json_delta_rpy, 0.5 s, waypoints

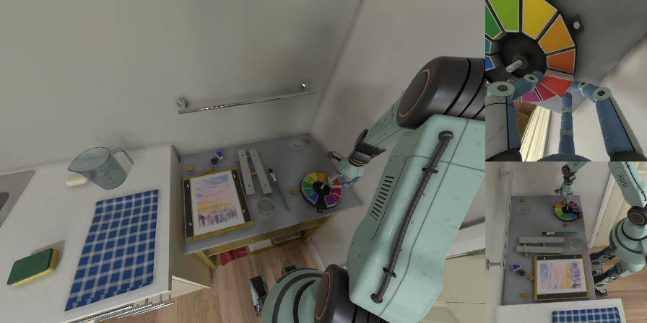R 334 -336 53, 1 -4 -100, 1 -100 4, 35, tips 0 -47 147, 12 8 148, -11 8 147. Base. Camera 46 191 700, 61 -16 -78, -25 -97 0

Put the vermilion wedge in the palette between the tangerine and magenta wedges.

{"arm": {"position": {"x": -0.8, "y": -0.7, "z": -14.0}, "rotation": {"roll": 0.1, "pitch": 0.1, "yaw": 0.1}, "grip": 0.14, "thumb": {"thumb_x": 0.0, "thumb_y": 8.7, "thumb_z": -0.9}, "index": {"index_x": -0.9, "index_y": -5.5, "index_z": -1.4}, "middle": {"middle_x": 1.5, "middle_y": -5.5, "middle_z": -1.1}}, "base": {"forward": 0.2, "left": 0.1, "turn_left": 0.0}}
